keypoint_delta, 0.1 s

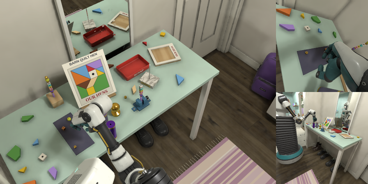R -271 1127 672, 0 100 0, -99 0 13, 12, tips 17 27 106, 18 63 107, 7 44 73, -10 40 65, -21 39 59. Base. Camera 2019, -1 78 62, 100 2 0

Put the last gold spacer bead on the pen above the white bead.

R467533475496499503504500496t500502500i500500500m500500501r500500500l500500500 B500500500
